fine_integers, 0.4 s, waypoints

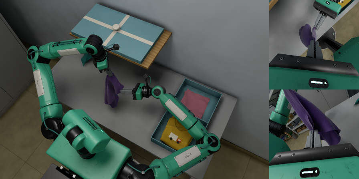R 448 93 275, -35 92 -17, 85 23 -48, 2. L 445 151 420, 0 -25 -97, -78 -60 16, 2. Base. Camera -51 -392 1452, 40 32 -86, 51 -86 -8
44795,9339,27525,-13373,-11629,-5106,219,44482,15060,41984,26188,-12577,1576,209,0,0,0

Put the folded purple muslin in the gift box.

44721,6762,29175,-14716,-13237,-5882,74,44490,14898,42261,26371,-11474,1605,0,-3,2,2
